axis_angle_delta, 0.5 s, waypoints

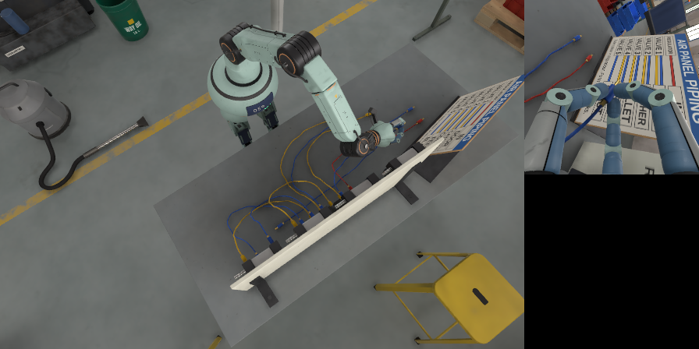R 583 311 1036, 1 92 -40, 87 19 45, 10, tips 0 -13 145, 10 6 144, -11 10 146. Base. Camera 837 -365 2083, -35 14 -93, 55 83 -8

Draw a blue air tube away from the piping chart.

position: -0.2 2.8 11.8; rotation: 0.95 -0.06 -0.30 9.9; gripper: 0.0; thumb: 0.0 0.2 -0.1; index: 0.0 0.0 0.0; middle: 0.2 -0.3 -0.1
